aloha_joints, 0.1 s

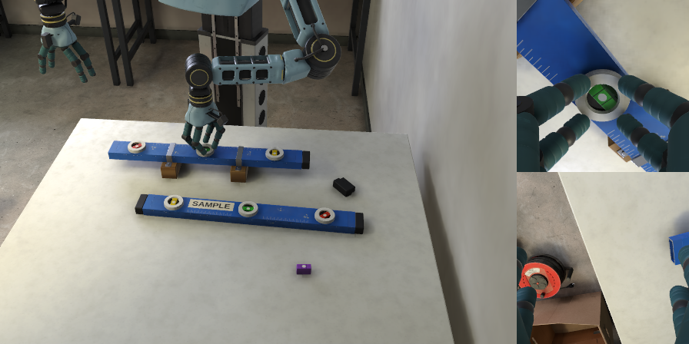R joints 56 56 -55 117 -104 103 140, 421 -230 237, 0 0 -100, -6 100 0, 112, tips 19 -66 131, 19 66 131, -19 66 131, -19 -66 131. L joints 34 43 -59 113 -130 93 38, 383 160 84, 1 0 -100, 94 -35 0, 20, tips 18 19 131, 19 -17 131, -19 -19 131, -19 20 131. Torso joints 720. Base. Camera 1365 772 929, -70 -32 -63, -42 91 0
[0.586, 0.757, -1.036, 1.975, -2.271, 1.615, 0.655, 0.18, 0.018, 0.019, 0.131, 0.019, -0.017, 0.131, -0.019, -0.019, 0.131, -0.019, 0.020, 0.131, 0.970, 0.985, -0.959, 2.044, -1.822, 1.793, 2.438, 1.00, 0.019, -0.066, 0.131, 0.019, 0.066, 0.131, -0.019, 0.066, 0.131, -0.019, -0.066, 0.131, 0.720, 0.000, 0.000, 0.000]

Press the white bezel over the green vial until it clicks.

[0.590, 0.781, -1.017, 2.015, -2.250, 1.639, 0.680, 0.85, 0.018, 0.057, 0.128, 0.019, -0.059, 0.128, -0.019, -0.060, 0.128, -0.019, 0.056, 0.128, 0.971, 0.988, -0.956, 2.051, -1.818, 1.795, 2.442, 1.00, 0.019, -0.066, 0.131, 0.019, 0.066, 0.131, -0.019, 0.066, 0.131, -0.019, -0.066, 0.131, 0.719, 0.000, 0.000, 0.000]
